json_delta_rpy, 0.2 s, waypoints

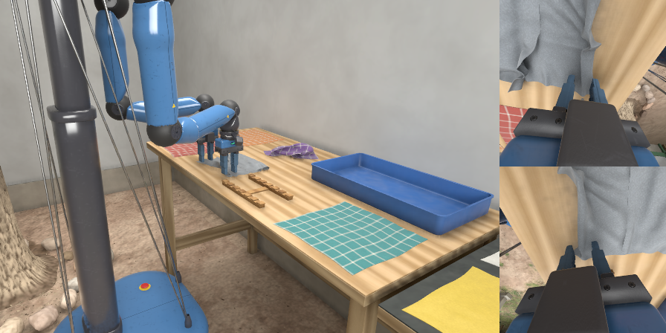R 376 -78 21, 0 -1 -100, 100 7 0, 33. L 368 102 20, 0 1 -100, -100 -7 0, 30. Base. Camera -263 -1201 478, 52 79 -32, 84 -54 1

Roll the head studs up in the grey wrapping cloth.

{"right": {"position": {"x": 0.0, "y": 0.0, "z": -6.0}, "rotation": {"roll": 0.2, "pitch": -0.6, "yaw": 0.0}}, "left": {"position": {"x": 0.0, "y": 0.0, "z": -6.0}}, "base": {"forward": 0.0, "left": -0.3, "turn_left": 0.0}}
